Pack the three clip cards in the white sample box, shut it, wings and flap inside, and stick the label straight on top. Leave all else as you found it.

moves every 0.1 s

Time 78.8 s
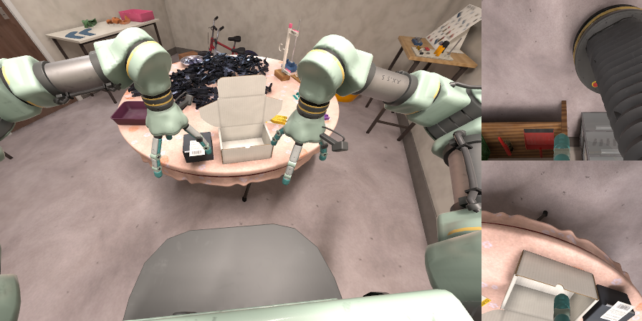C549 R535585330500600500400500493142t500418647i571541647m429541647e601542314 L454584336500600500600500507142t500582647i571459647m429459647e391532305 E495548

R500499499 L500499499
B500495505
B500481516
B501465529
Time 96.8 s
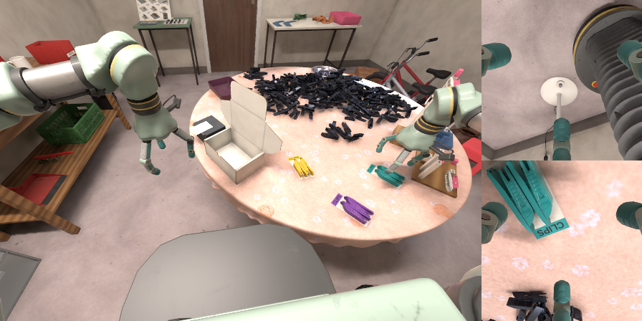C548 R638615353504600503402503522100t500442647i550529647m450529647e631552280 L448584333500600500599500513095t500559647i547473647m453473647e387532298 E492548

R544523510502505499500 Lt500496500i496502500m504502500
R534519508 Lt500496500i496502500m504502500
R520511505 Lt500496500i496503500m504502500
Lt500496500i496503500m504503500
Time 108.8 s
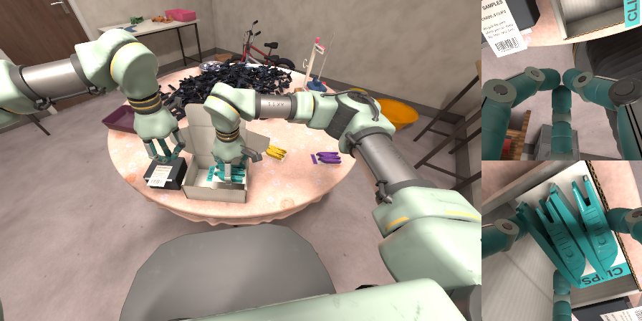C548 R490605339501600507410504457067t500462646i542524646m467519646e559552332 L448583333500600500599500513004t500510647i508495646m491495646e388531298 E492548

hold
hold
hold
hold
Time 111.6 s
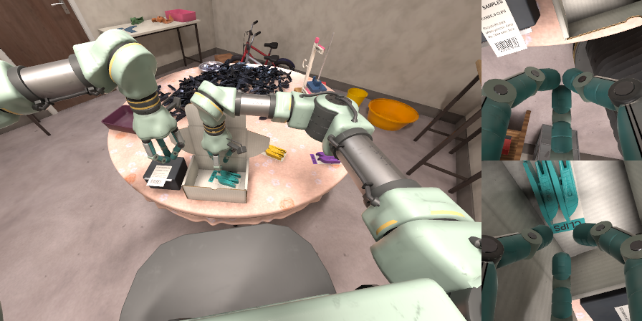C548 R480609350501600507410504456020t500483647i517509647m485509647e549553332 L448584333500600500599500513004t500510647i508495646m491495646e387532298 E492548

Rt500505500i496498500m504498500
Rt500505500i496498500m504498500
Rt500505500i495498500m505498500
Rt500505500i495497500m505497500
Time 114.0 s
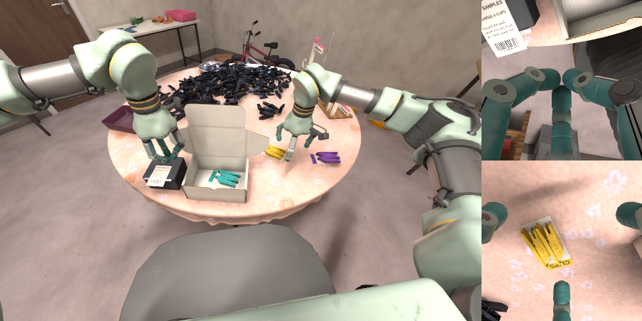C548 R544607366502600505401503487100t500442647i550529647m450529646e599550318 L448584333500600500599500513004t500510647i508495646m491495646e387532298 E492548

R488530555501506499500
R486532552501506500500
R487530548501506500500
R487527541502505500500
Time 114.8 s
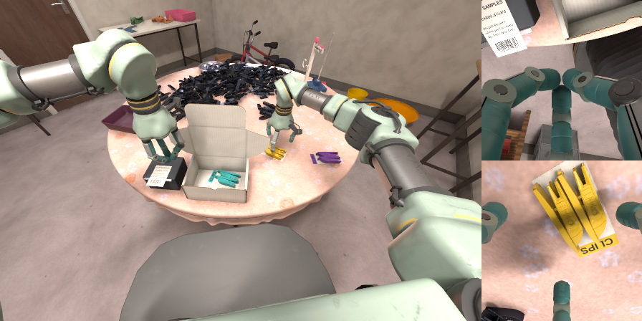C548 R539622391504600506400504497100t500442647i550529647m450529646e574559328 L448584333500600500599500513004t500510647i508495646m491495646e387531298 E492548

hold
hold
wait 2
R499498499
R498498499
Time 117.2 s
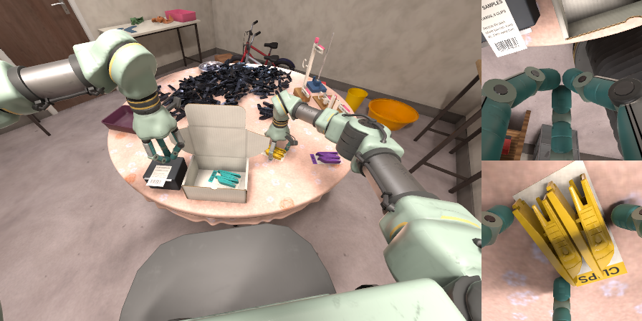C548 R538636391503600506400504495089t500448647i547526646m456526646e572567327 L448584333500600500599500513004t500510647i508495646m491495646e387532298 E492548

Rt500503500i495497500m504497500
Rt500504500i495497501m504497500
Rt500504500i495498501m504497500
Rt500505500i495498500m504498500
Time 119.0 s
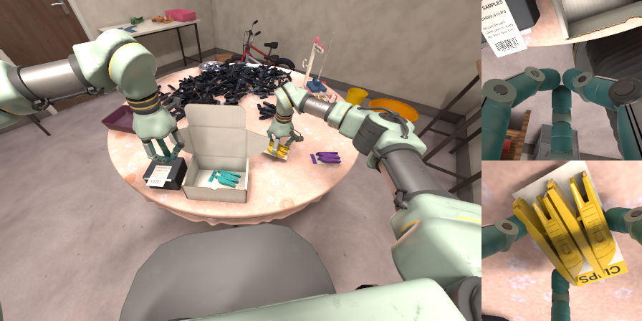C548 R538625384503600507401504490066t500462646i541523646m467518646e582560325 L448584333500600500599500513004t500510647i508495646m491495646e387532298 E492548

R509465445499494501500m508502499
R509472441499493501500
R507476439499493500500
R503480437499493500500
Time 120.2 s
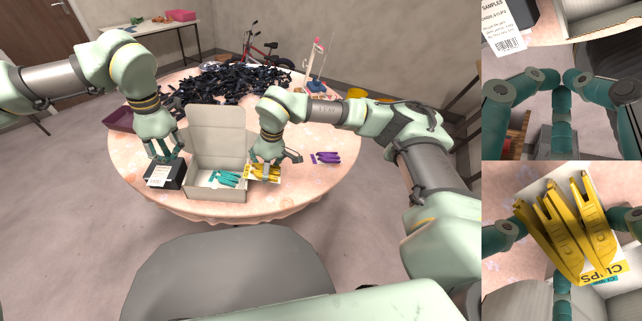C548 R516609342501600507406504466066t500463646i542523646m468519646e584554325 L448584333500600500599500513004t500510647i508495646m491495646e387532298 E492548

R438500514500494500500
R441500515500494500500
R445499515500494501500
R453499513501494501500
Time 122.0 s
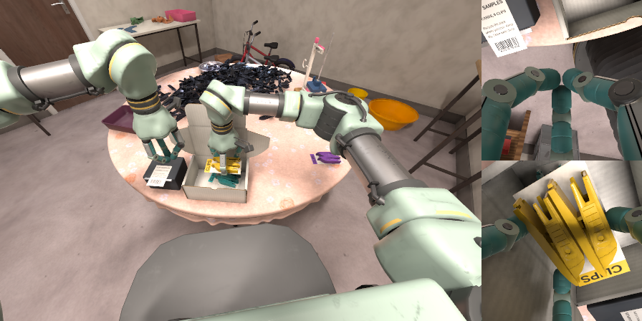C548 R485609351500600507411503455066t500463646i542524646m468519646e553553332 L448584333500600500599500513004t500510647i508495646m491495646e387532298 E492548

R501509499
R501520499
R501532499
R501535500
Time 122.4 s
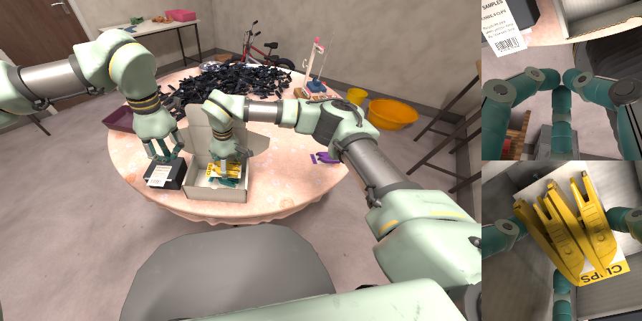C548 R485617351500600507411503455066t500463646i542524646m468519646e553557332 L448584333500600500599500513004t500510647i508495646m491495646e387532298 E492548

R500535499
R500532499
R500525499
R501519499
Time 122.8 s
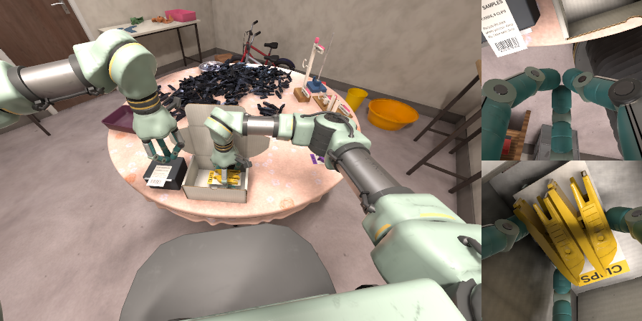C548 R485628351501600507411503455066t500463646i542524646m468519646e553565331 L448584333500600500599500513004t500510647i508495646m491495646e387532298 E492548

R501511499
hold
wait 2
Ri489495498m505501499
Rt500501500i496498500m502500500
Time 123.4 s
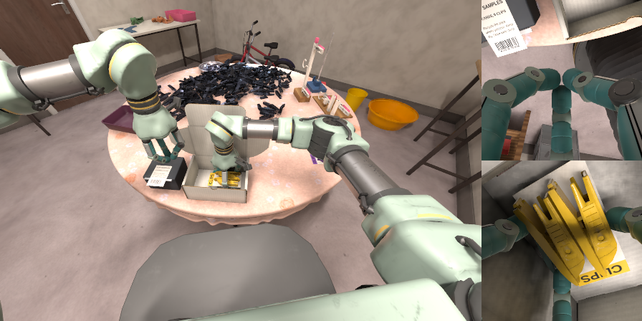C548 R485630351501600507411503455067t500463646i542524646m468519646e553567330 L448584333500600500599500513004t500510647i508495646m491495646e387532298 E492548

Rt500499500i501500500m499500500
Rt500498500i502501500m498501500
Rt500496500i502501500m497503500
Rt500495500i503502500m496503500
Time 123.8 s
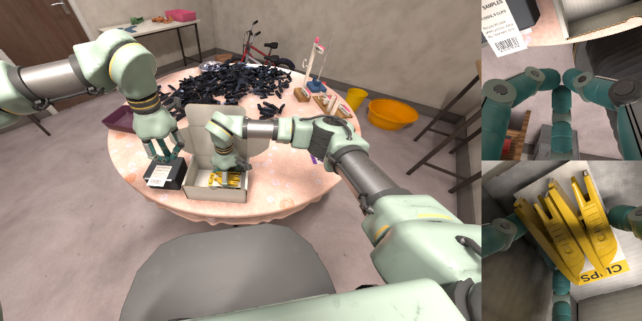C548 R485630351501600507411503455072t500460646i545525646m465520646e553567330 L448584333500600500599500513004t500510647i508495646m491495646e387532298 E492548

Rt500491500i505503500m492505500
Ri503502500
Ri499500500
Ri496498500
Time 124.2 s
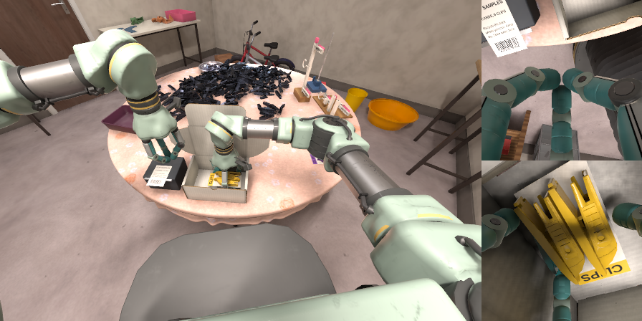C548 R485630351500600507411503455084t500452646i547527646m458524646e553567330 L448584333500600500599500513004t500510647i508495646m491495646e387532298 E492548

R502495498i495498500
R505478496i496498500
R511458493
R521445489t500499500
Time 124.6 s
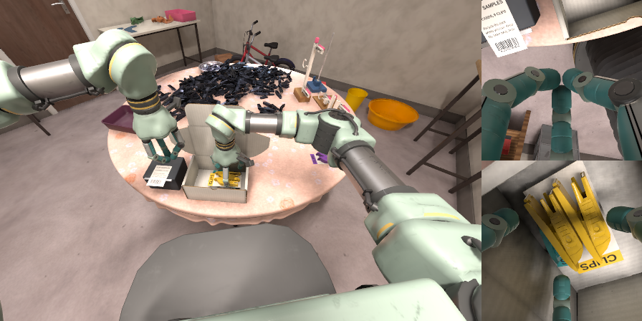C548 R487622350500600507411503455082t500452646i543525646m458524646e555563331 L448584333500600500599500513004t500510647i508495646m491495646e387532298 E492548

R532445484500499500500
R543452482
R551459482
R557467485499499500500
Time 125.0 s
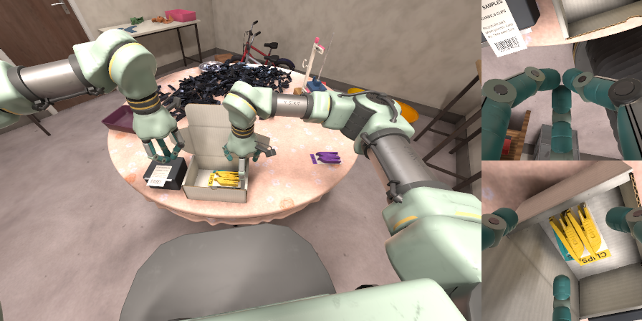C548 R501606344500600508411503455082t500451646i543525646m458524646e568552330 L448584333500600500599500513004t500510647i508495646m491495646e387532298 E492548

R561473488
R564479494
R566483499500499499500
R566487506
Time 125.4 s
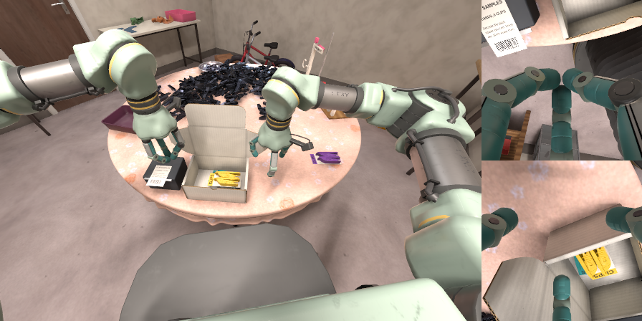C548 R523598342500600507411503454082t500451646i543524646m458524646e589546323 L448584333500600500599500513004t500510647i508495646m491495646e387532298 E492548

R565491511500499499500
R564495517499499500500
R563499522
R561503526500499500500
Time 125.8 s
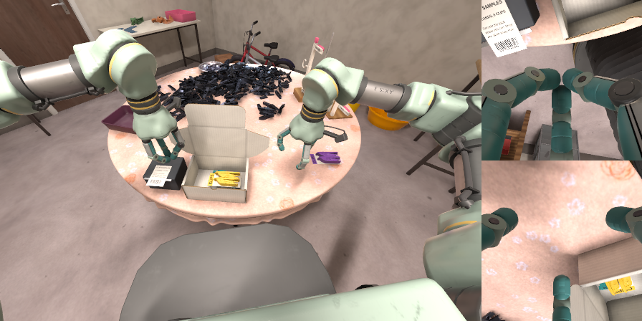C548 R546597348499600506412503452082t500451646i543524646m458524646e606544313 L448584333500600500599500513004t500510647i508495646m491495646e387532298 E492548

R559507529
R556511532501499499500
R555515534500499499500
R552519536
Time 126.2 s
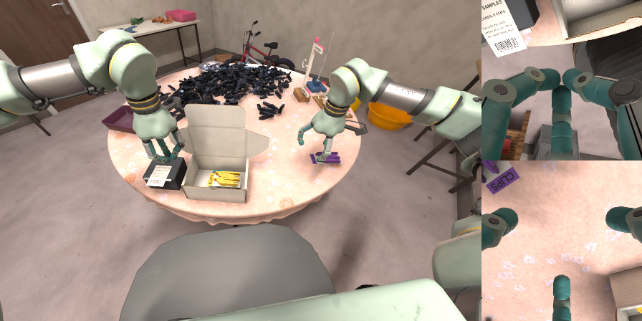C548 R566602360500600506413503451082t500451646i543524646m458524646e614546305 L448584333500600500599500513004t500510647i508495646m491495646e387532298 E492548

R551522536501499500500
R548526535
R547529535501499499500
R544531533
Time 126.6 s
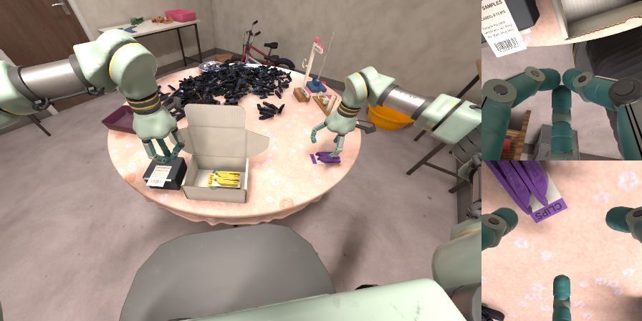C548 R583611372499600506413503450082t500451646i543524646m458524646e615549305 L448584333500600500599500513004t500510647i508495646m491495646e387532298 E492548

R541531531
R534528527
R527523521
R516514513
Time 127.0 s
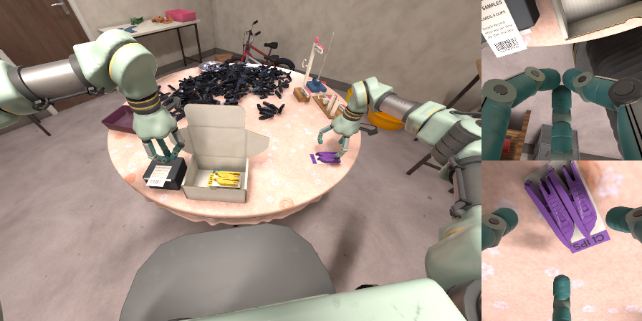C548 R595622381500600506413503450082t500451646i543524646m458524646e610554308 L448584333500600500599500513004t500510647i508495646m491495646e387532298 E492548

hold
hold
hold
hold
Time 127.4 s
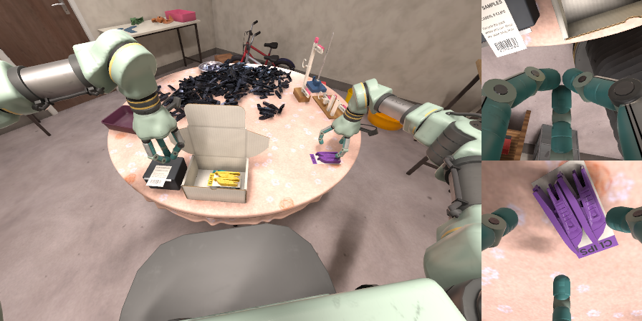C548 R596622382500600507413504450082t500451646i543524646m458524646e610555309 L448583333500600500599500513004t500510647i508495646m491495646e387532298 E492548

hold
hold
R498498499
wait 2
R497509499500499500500t500493500i506504500m494504500
R497519499
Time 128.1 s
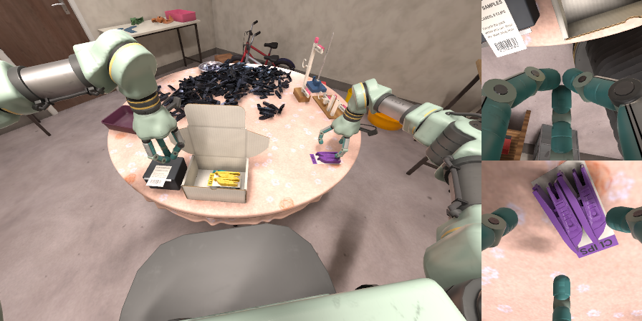C548 R596623383500600507413504450084t500450646i543525646m457525646e609555309 L448584333500600500599500513004t500510647i508495646m491495646e387532298 E492548

R497527499i505503500
R498524499500499500500
R498522499t500499501
R499518499
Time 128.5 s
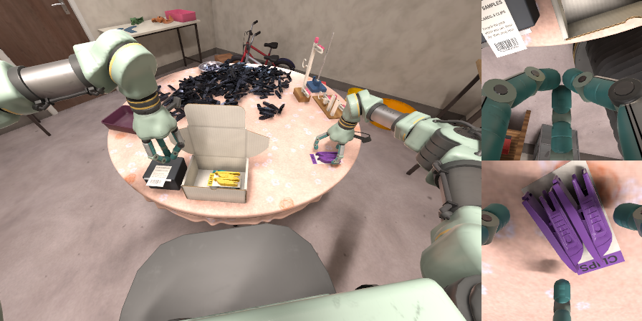C548 R595632383500600506414503449095t500444646i548528646m452528646e608560310 L448584333500600500599500513004t500510647i508495646m491495646e387532298 E492548

R499512499
hold
hold
hold
Rt500505499i495498500m505497500
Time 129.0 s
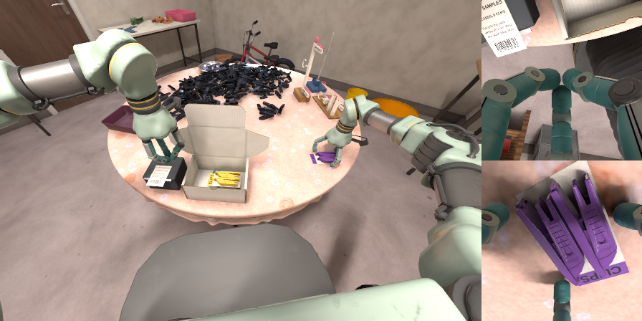C548 R595636383500600506414503449096t500444647i548528646m452528646e607562310 L448584333500600500599500513004t500510647i508495646m491495646e387532298 E492548

hold
Rt500505500
Rt500505500i495497500m505497500
Rt500505500m505497500
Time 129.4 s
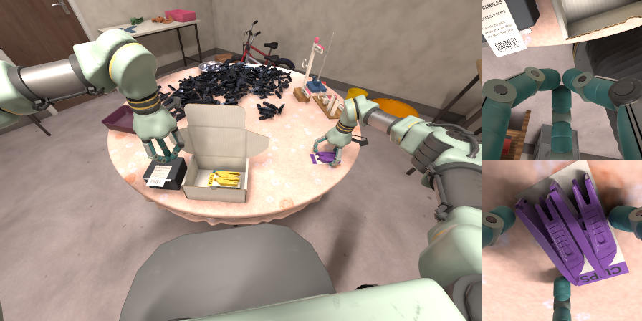C548 R595636383500600506414503449085t500450646i544526646m457525646e607562310 L448584333500600500599500513004t500510647i508495646m491495646e387532298 E492548

Rt500505500i496497500
Rt500505500i496497500m504497500
Rt500505500i496497500m504497500
Rt500505500i499500500m500500501
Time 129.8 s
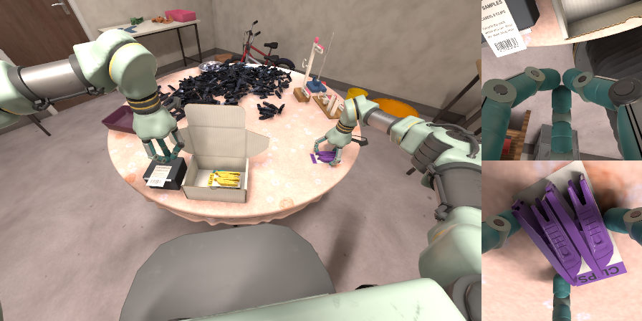C548 R595636383500600506414503449075t500456646i541523646m461522646e607562310 L448584333500600500599500513004t500510647i508495646m491495646e387532298 E492548

Rt500501500
Rt500502500i495498500m505498500
Rt500505499i490494499m510495498
Rt500508499i486492498m513493497
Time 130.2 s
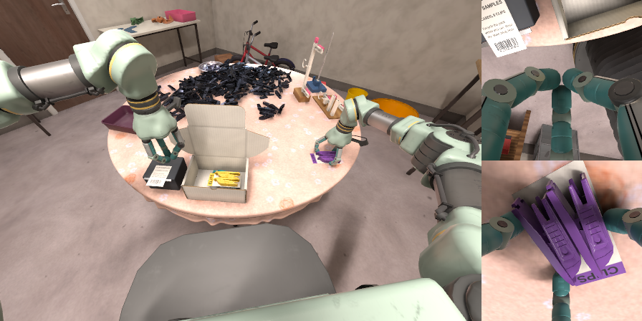C548 R595636383500600506414503449071t500459646i540523646m463520646e607562310 L448584333500600500599500513004t500510647i508495646m491495646e387532298 E492548

hold
R497490497t500506499m510497498
R491475493i487494498m510500499
R481461487m509502499
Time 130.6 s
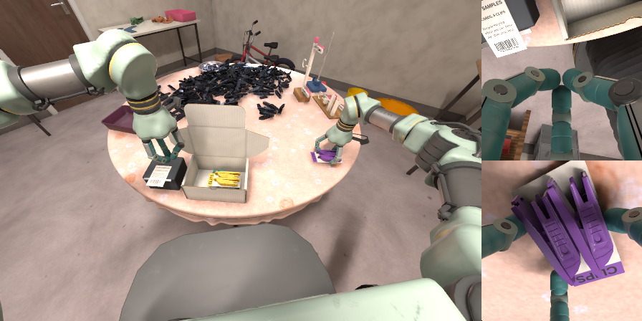C548 R594632382500600507414503449067t500461646i540522647m465517646e608561310 L448584333500600500599500513004t500510647i508495646m491495646e387532298 E492548

R470455478501501500500
R460457470m510502499
R454463465500501500500i487493498
R451469462499501500500
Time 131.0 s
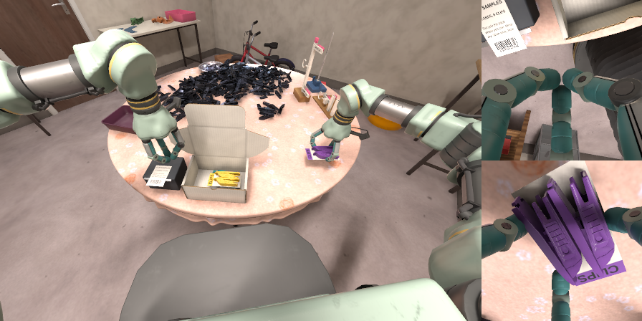C548 R580618372500600508414504450067t500462646i541523647m465519646e613554306 L448583333500600500599500513004t500510647i508495646m491495646e387532298 E492548

R449474460
R447478459499502500500
R445482460
R443485461
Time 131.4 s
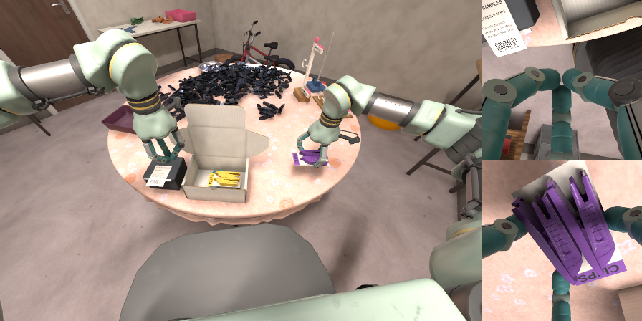C548 R562611359501600507413504451067t500462646i541522647m466519646e614551306 L448584333500600500599500513004t500510647i508495646m491495646e387532298 E492548

R442488463500501501500t500503499m509502498
R440491466
R438494470
R436496475499501500500
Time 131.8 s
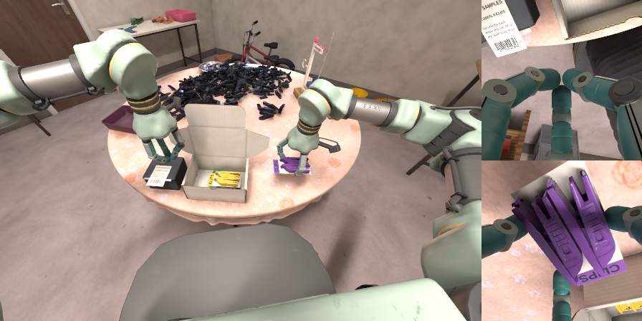C548 R541608348500600508412504452067t500462646i542522647m466520646e606551312 L448584333500600500599500513004t500510647i508495646m491495646e387532298 E492548

R434497481
R432498488499502500500
R431499493t501502500i485494497m508502499
R431500499
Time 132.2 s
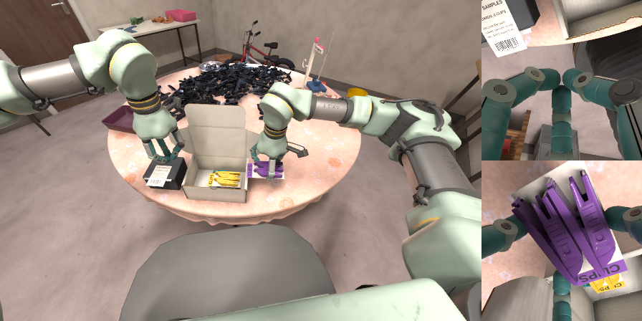C548 R518608344501600506411504454068t500462646i542522647m466520646e588553323 L448584333500600500599500513004t500510647i508495646m491495646e387532298 E492548

R432500504500501501500
R434500509m508501499
R436500512501501501500
R443500513501501500500
